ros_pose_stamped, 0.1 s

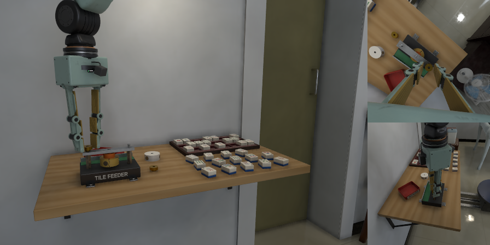R 705 671 116, 0 0 -100, -51 86 0, 38. Camera -105 684 312, 92 -36 -18, -36 -93 0
pose: {position: {x: 0.7055, y: 0.6709, z: 0.1163}, orientation: {x: -0.263, y: 0.965, z: -0.001, w: 0.000}}
gripper: {position: 0.0383}

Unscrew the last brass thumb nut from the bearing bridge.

pose: {position: {x: 0.7055, y: 0.6709, z: 0.1163}, orientation: {x: -0.092, y: 0.996, z: -0.001, w: 0.000}}
